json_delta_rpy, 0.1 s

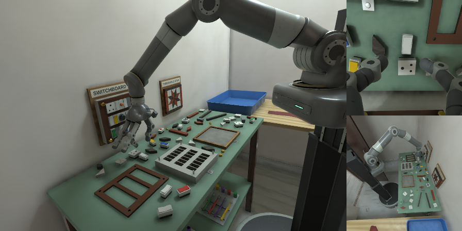R 706 -149 918, 4 5 -100, 60 80 7, 52, tips 0 -39 176, 30 124 157, 0 36 178, -30 124 157. Base. Camera 532 602 1291, 2 -94 -33, -100 0 -8

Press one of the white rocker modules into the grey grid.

{"arm": {"position": {"x": -0.2, "y": 0.0, "z": -0.8}}}
